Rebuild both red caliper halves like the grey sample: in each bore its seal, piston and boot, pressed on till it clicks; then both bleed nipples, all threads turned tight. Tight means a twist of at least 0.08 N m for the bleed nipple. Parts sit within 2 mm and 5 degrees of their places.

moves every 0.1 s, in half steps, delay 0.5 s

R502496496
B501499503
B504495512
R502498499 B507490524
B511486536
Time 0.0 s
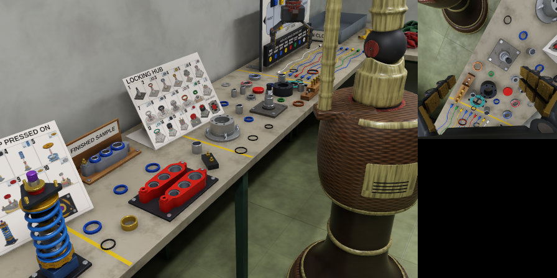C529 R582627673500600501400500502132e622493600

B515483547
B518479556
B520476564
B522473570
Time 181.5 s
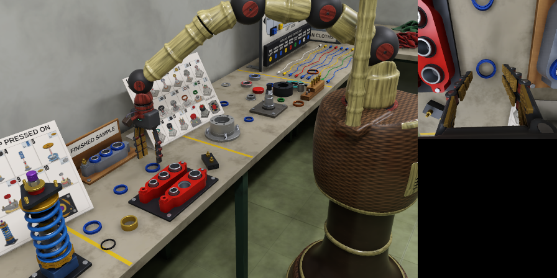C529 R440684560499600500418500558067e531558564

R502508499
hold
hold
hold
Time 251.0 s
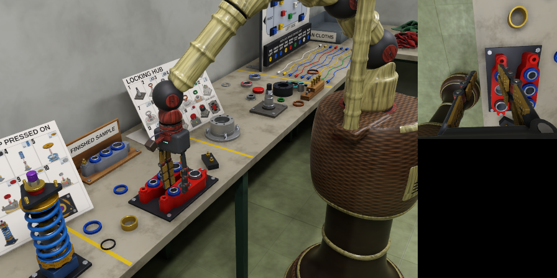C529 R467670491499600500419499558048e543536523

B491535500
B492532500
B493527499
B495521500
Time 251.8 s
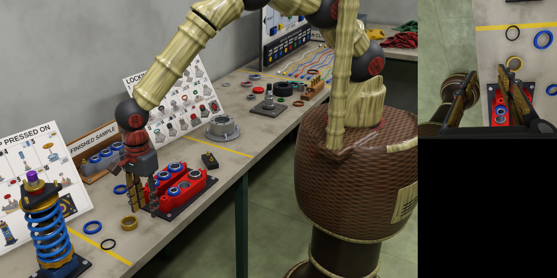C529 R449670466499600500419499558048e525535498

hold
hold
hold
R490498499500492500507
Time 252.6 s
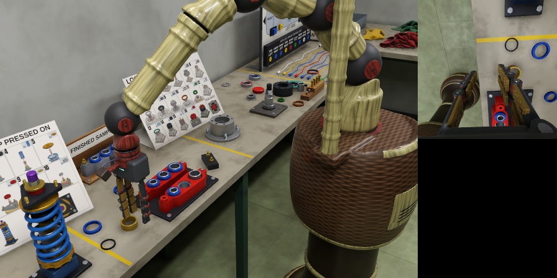C529 R446670461499600500419500558048e523535494

R462508500501468502500
R465514500498468501500
R467516499498468501500
R468520501501468502500
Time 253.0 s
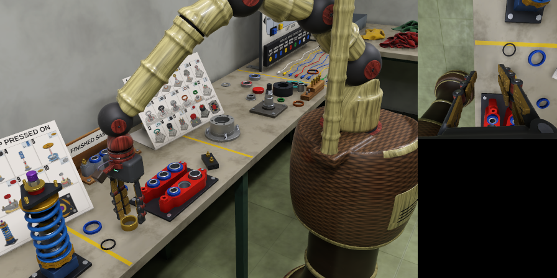C529 R440671462500600500411500545054e519540494

R471524502501468502500
R474528500498468501500
R477528500498470501500
R482526502501474502500
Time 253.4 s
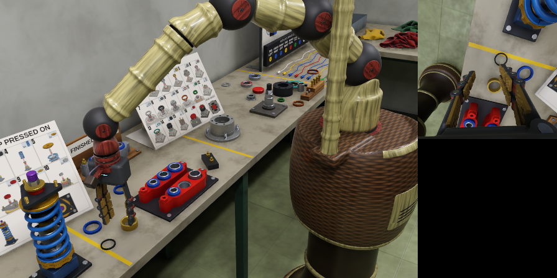C529 R431674462500600500403500522055e514548494

R488520500501478502500
R494510499499486503500
R500502500499492503500
R503498501
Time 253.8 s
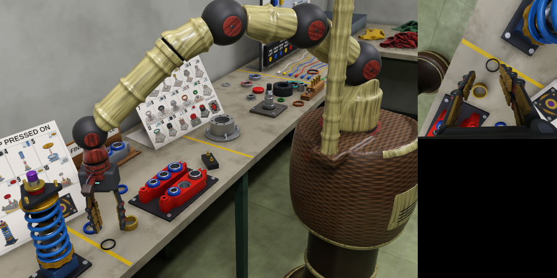C529 R424680462500600500400500498055e509557494

R503498501500500500500
hold
hold
hold
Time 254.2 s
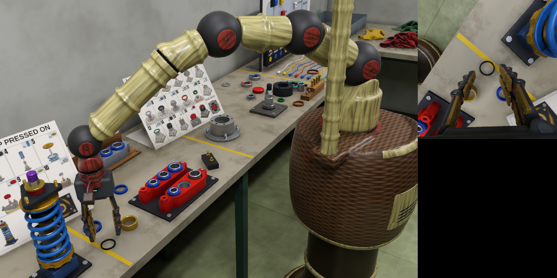C529 R421685462499600500401499484055e508561494

hold
hold
hold
hold
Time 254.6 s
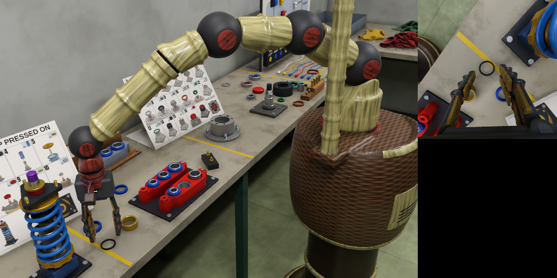C529 R421685462499600500401499483055e507561494

R503522498
R505546497
R505544497
R503520498
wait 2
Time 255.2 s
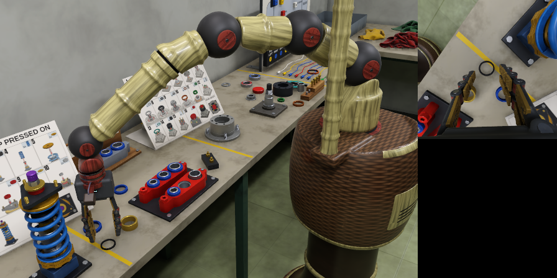C529 R421687462499600500401499483055e507562493

R506500501498500501460
hold
hold
hold
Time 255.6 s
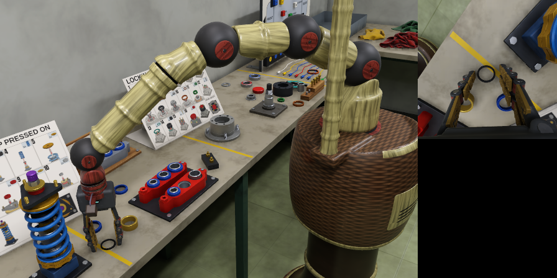C529 R421693461499600500401499483055e506567493

hold
hold
hold
hold
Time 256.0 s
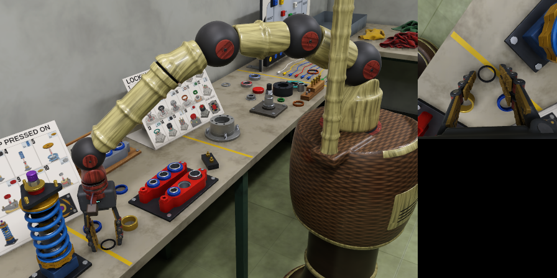C529 R421693461499600499401499483055e506567493

hold
hold
hold
hold
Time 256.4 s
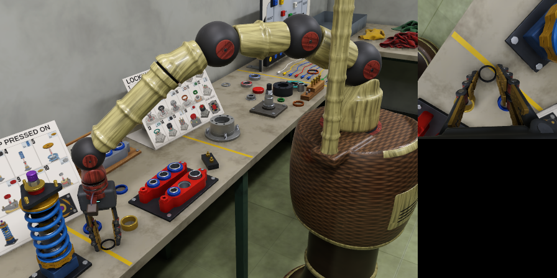C529 R422693461499600499401499484035e506567493

R503498501
R503488501
R503474501
R503450501
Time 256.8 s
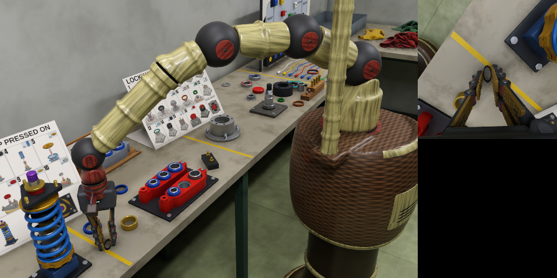C529 R421693461499600499401499484018e506567493

R504438500
R504456500
R504484500502500499500
hold
hold
